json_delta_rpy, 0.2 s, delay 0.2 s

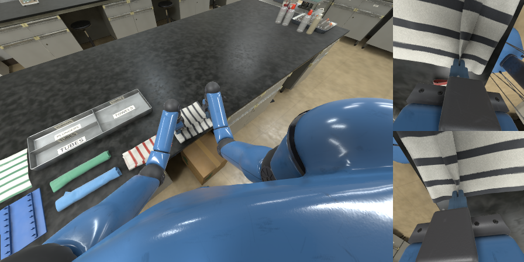R 567 -294 804, -2 3 -100, 98 18 -1, 2. L 524 -70 805, -2 0 -100, -98 -19 2, 2. Base. Head -21 59. Camera 93 -25 1505, 48 -19 -86, -36 -93 0

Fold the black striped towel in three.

{"right": {"position": {"x": 1.1, "y": 0.6, "z": -0.3}, "rotation": {"roll": -0.5, "pitch": -0.1, "yaw": 0.0}, "grip": 0.21}, "left": {"position": {"x": 2.1, "y": 0.3, "z": -0.1}, "rotation": {"roll": 0.4, "pitch": -0.5, "yaw": 0.0}, "grip": 0.21}}
